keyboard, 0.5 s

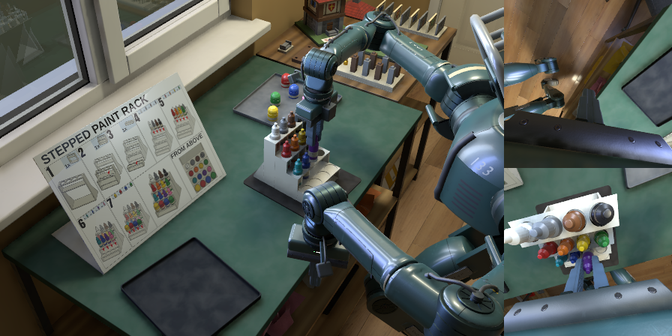R 150 863 1091, 0 100 -1, 63 1 77, 16. L 121 883 677, 0 100 0, -97 0 25, 0. Base. Camera 1766, 0 66 75, 100 0 0

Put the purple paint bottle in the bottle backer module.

R> f35 x16
